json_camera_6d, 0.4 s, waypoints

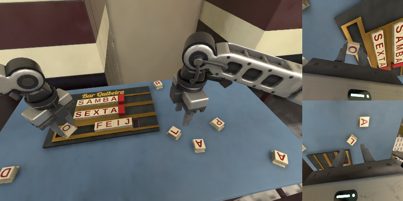R 96 44 438, 0 69 72, 24 70 -67, 48. L -280 89 463, -1 70 71, 45 -64 63, 33. Base. Head 0 46. Camera 468, 0 -70 -72
{"right": {"position": [0.096, 0.044, 0.438], "rotation": [0.970, -0.175, 0.169, 0.243, 0.701, -0.670], "gripper": 0.048}, "left": {"position": [-0.280, 0.089, 0.463], "rotation": [-0.895, -0.322, 0.308, 0.445, -0.638, 0.628], "gripper": 0.033}, "base": [0.000, 0.000, 0.000], "head": [0.000, 0.801]}

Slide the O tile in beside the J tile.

{"right": {"position": [0.196, 0.062, 0.423], "rotation": [0.960, -0.205, 0.193, 0.282, 0.691, -0.665], "gripper": 0.048}, "left": {"position": [-0.128, 0.060, 0.491], "rotation": [-0.998, -0.035, 0.043, 0.055, -0.717, 0.695], "gripper": 0.022}, "base": [0.000, 0.000, 0.000], "head": [-0.001, 0.800]}
